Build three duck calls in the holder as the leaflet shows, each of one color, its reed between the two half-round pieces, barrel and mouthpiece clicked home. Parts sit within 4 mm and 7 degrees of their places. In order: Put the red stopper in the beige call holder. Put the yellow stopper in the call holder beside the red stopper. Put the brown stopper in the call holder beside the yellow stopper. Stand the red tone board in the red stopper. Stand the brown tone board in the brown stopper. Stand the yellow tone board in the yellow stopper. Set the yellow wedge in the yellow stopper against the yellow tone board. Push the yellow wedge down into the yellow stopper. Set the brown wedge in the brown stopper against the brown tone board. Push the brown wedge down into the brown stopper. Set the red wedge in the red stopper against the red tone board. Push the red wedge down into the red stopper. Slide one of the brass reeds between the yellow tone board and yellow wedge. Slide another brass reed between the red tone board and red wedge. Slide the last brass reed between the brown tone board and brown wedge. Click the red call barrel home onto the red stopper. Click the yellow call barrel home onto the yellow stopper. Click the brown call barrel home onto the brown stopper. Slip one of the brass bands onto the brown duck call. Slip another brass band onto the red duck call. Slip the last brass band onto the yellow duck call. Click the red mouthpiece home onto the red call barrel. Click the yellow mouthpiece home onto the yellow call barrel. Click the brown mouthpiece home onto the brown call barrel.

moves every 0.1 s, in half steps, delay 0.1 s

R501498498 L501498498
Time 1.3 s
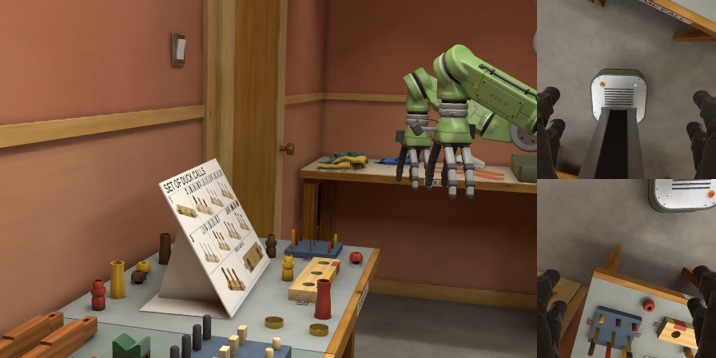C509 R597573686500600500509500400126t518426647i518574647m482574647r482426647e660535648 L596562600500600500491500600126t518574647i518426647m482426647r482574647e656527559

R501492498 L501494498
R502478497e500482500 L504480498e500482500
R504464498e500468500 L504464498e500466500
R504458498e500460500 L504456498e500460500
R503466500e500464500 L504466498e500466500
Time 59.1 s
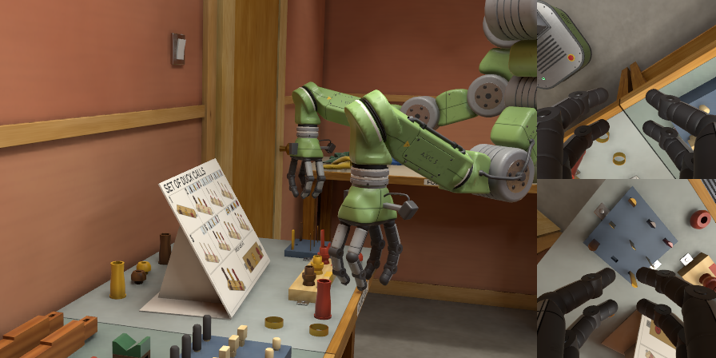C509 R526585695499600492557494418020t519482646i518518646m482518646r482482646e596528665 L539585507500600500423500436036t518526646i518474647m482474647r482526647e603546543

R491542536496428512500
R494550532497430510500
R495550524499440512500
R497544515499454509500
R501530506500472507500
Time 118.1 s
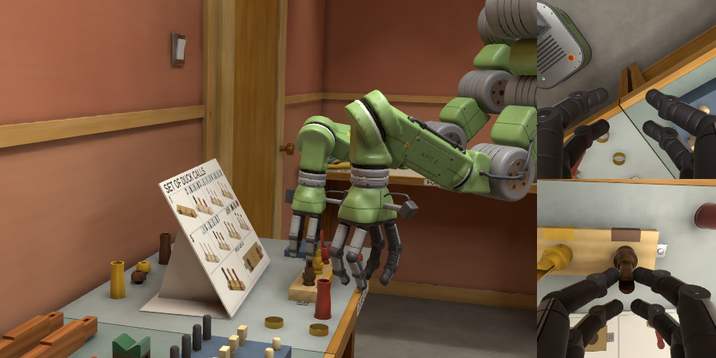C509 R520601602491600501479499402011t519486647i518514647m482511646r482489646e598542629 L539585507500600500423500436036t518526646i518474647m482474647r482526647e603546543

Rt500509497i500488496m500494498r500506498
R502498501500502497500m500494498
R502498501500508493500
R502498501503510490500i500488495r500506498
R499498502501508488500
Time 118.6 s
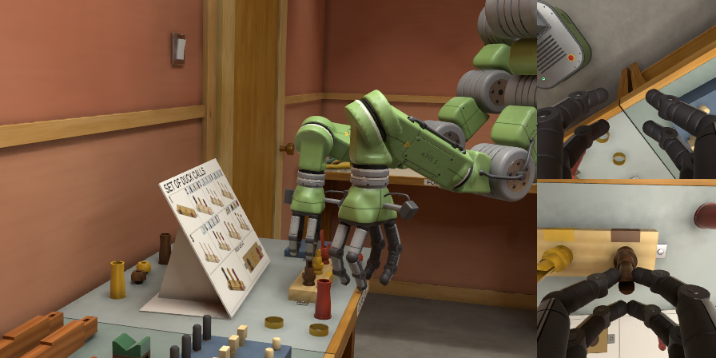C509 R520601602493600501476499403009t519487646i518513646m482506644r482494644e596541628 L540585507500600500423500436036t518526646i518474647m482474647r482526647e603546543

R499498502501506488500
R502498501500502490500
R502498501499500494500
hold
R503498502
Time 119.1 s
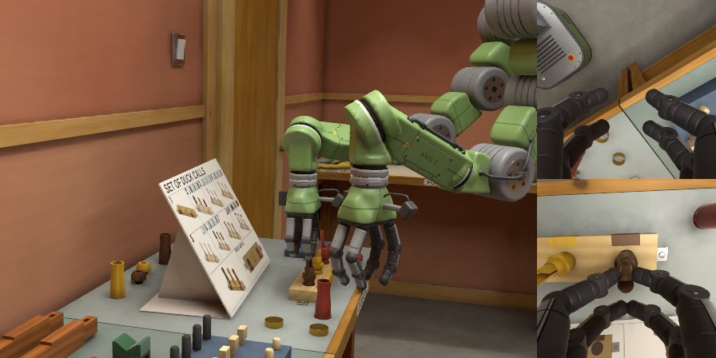C509 R520601602502600502472503404009t519487646i518513646m482506644r482494644e591537627 L539585507500600500423500436036t518526646i518474647m482474647r482526647e603546543

hold
hold
R503500502
R503504502
R503506502
R504506501
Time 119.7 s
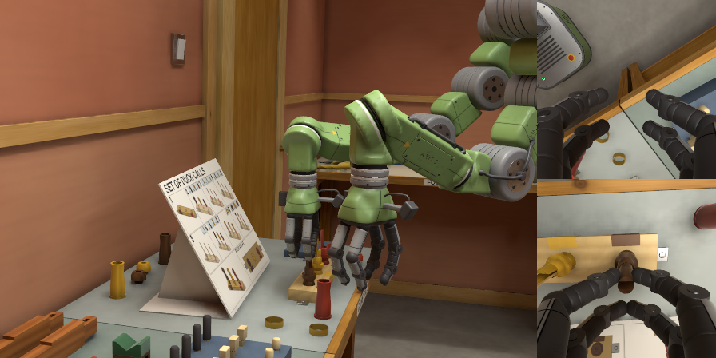C509 R520602602502600502472502404009t519487646i518512646m482506644r482494644e591537627 L539585507500600500423500436036t518526646i518474647m482474647r482526647e603546543

R506508502t500510496i500486494m500492497r500508496
R503508502t500511495i500485494m500491496r500509495
R503506502
hold
R503504502
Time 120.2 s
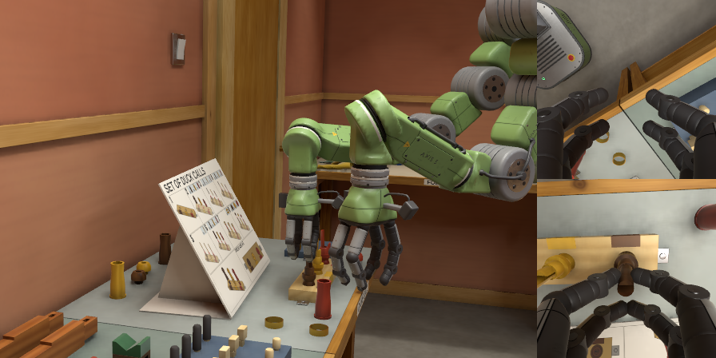C509 R520602602503600502472502404008t519488646i518512646m482506644r482495644e591537627 L539585507500600500423500436036t518526646i518474647m482474647r482526647e603546543

hold
hold
R503500502500500500500
R503498502500500497500
R502498501499500494500
R502496501498500493500
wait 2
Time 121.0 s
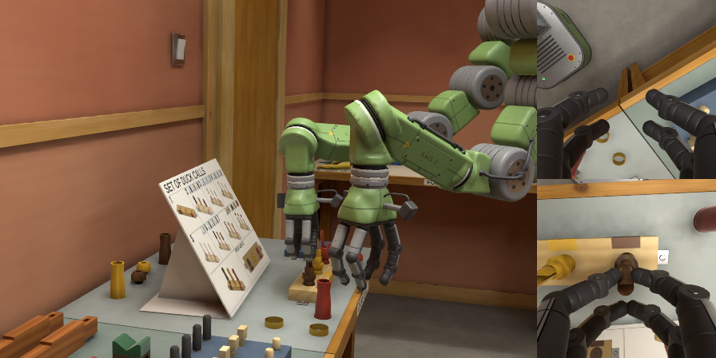C509 R520602602506600501473503404008t519488646i518512646m482506644r482495644e589536627 L539585507500600500423500436036t518526646i518474647m482474647r482526647e603546543

hold
hold
hold
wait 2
Rt500505498i500492497m500495498r500504498
Rt500501500i500499500m500499500r500501500
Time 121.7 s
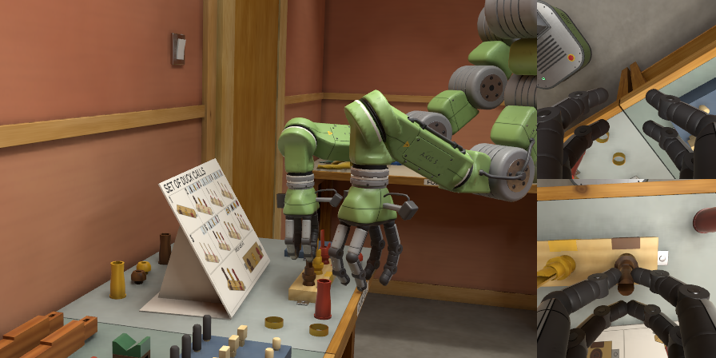C509 R520602602507600500472502404009t519487646i518513646m482506644r482494644e589536627 L539585507500600500423500436036t518526646i518474647m482474647r482526647e603546543

Rt500499500i500501500m500501500r500499500
Rt500499500i500502500m500502500r500499500
R502498501t500498500i500502500m500502500r500498500
Rt500497500i500502500m500503500r500497500
hold
Rm500504501r500496501
Ri500502500m500505502r500495502
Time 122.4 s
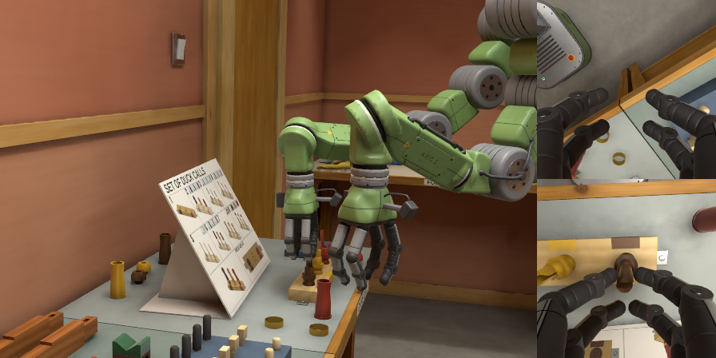C509 R520602602507600500472502404016t519484646i518515647m482510644r482491644e589535627 L539585507500600500423500436036t518526646i518474647m482474647r482526647e603546543

Rm500506502r500494502
Rt500499500r500495501
Rm500503501
R504490501r500498500
R504474501
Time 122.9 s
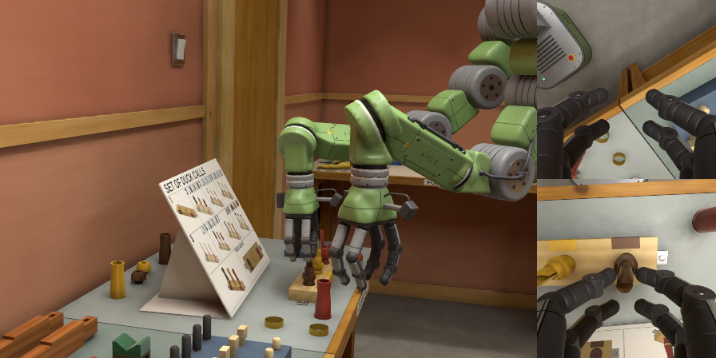C509 R520602602507600500472502404019t519483646i518517647m482516646r482484646e589535627 L539585507500600500423500436036t518526646i518474647m482474647r482526647e603546543

R502468501500494503500m500501500
R497474500500482510500
R496482499498472516500
R494482498499466519500
R497484498498462513500
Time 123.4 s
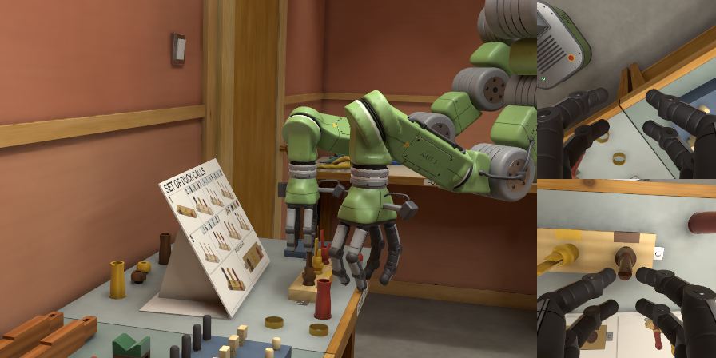C509 R519596602500600501483501401019t519482646i518517647m482517647r482483646e592537628 L539585507500600500423500436036t518526646i518474647m482474647r482526647e603546543

R500490497498456506500
R501494496497450500500
R502496494500446497500
R503496492498444496500
R505496494497442498500
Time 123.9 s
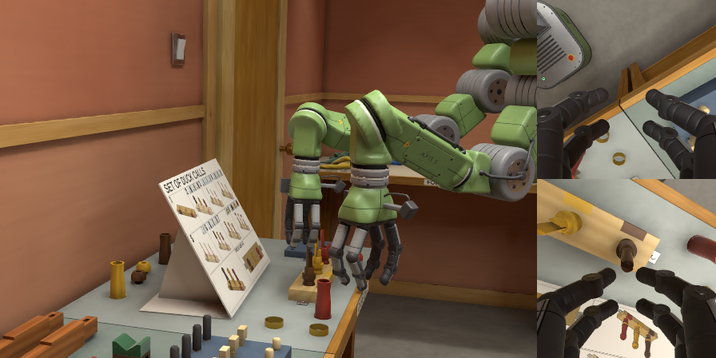C509 R518594600496600497525499403019t519482646i518517647m482517647r482483646e593537628 L539585507500600500423500436036t518526646i518474647m482474647r482526647e603546543

R506498495496442499500
R508498496497442498500
R506498495497442498500
R504498495496444499500
R504500498496444499500
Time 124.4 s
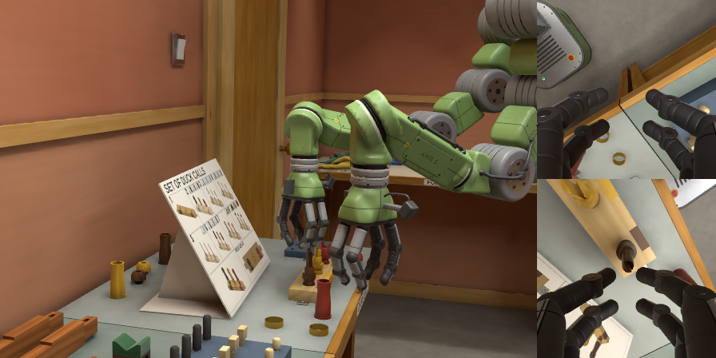C509 R519593598501600493570495429019t519482646i518517647m482517647r482483646e591535628 L540585507500600500423500436036t518526646i518474647m482474647r482526647e603546543

R506500499496444499500
R506500499496448499500
R503498500496458499500
R503498500498474499500e491484499
R502498501498488499500
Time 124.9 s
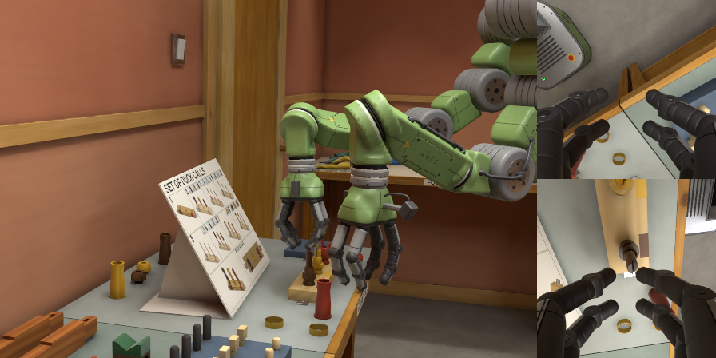C509 R520594597506599491595492469019t519482646i518517647m482517647r482483646e589533628 L539585507500600500423500436036t518526646i518474647m482474647r482526647e603546543

hold
hold
hold
R504498501
hold
R503504502
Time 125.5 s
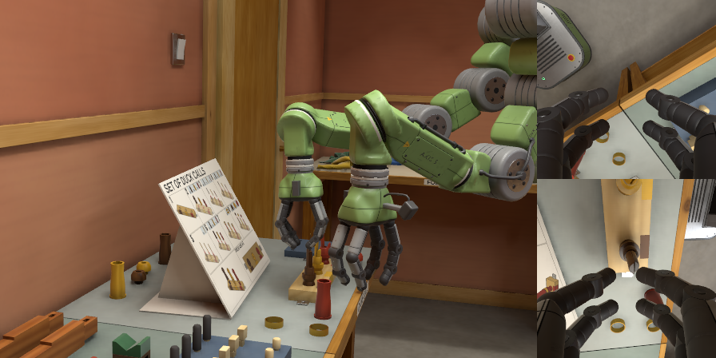C509 R520594597507599491596491474019t519482646i518517647m482517647r482483646e589532628 L539585507500600500423500436036t518526646i518474647m482474647r482526647e603546543

R505510504
R504510505
R502508504
R500506503
R503506502
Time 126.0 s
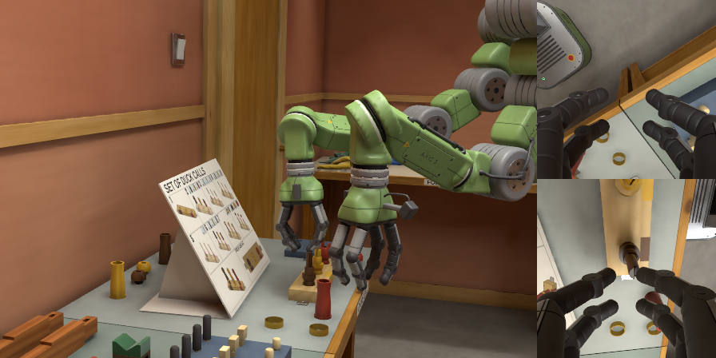C509 R520596598507599491596491474019t519482646i518517647m482517647r482483646e589533628 L539585507500600500423500436036t518526646i518474647m482474647r482526647e603546543

R504506501
R506508502
R504510501
R503512502
hold
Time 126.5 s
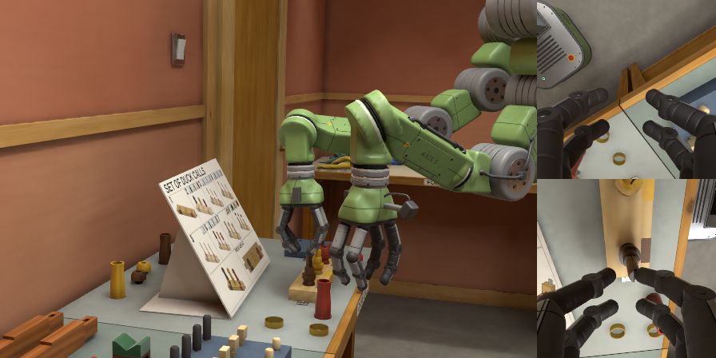C509 R520597598507599491596491474018t519482646i518516645m482517647r482483646e589533628 L540585507500600500423500436036t518526646i518474647m482474647r482526647e603546543

Ri500503502
hold
Ri500503503
Ri500503503
Ri500503503
hold
Ri500504502
R506514502
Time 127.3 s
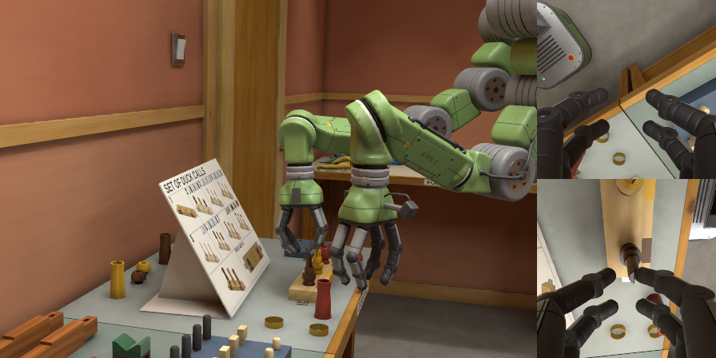C509 R520598598507599491596491474018t519482646i518516646m482517647r482483646e589533628 L540585507500600500423500436036t518526646i518474647m482474647r482526647e603546543

R503520502
R503524502i500504502
R505524504
R506524505
R508522503
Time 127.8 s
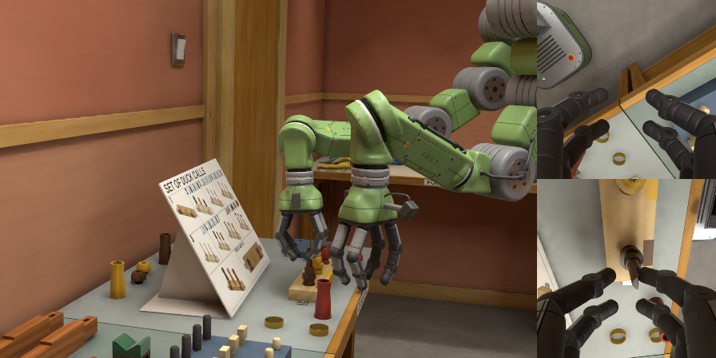C509 R520601598507599491596491474020t519482646i518519647m482517647r482483646e588533628 L540585507500600500423500436036t518526646i518474647m482474647r482526647e603546543

R506516502500502503500
hold
R503502500i500501502
R501496498
R500496500
